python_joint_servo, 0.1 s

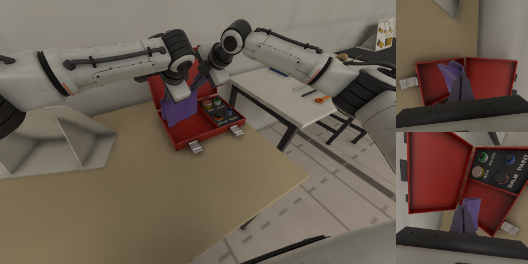R joints 89 38 -77 82 74 -64 -67, 682 -154 220, 58 28 -76, -71 -28 -65, 4. L joints 101 -3 -95 68 61 -82 2, 642 -44 216, 65 9 -76, 71 29 64, 4. Torso joints 381. Base. Head -15 45. Camera 149 -22 503, 69 -19 -70, -26 -96 0
right.servo_j([1.548, 0.658, -1.337, 1.435, 1.293, -1.121, -1.169])
right.gripper.move(0.004)
left.servo_j([1.757, -0.044, -1.650, 1.187, 1.072, -1.429, 0.036])
left.gripper.move(0.004)
torso.move(0.381)
base.move(0.000, 0.000, 0.000)
head.move(-0.268, 0.778)

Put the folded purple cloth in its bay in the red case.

right.servo_j([1.439, 0.745, -1.345, 1.553, 1.057, -0.913, -0.958])
right.gripper.move(0.006)
left.servo_j([1.717, -0.067, -1.756, 1.199, 0.882, -1.309, 0.052])
left.gripper.move(0.000)
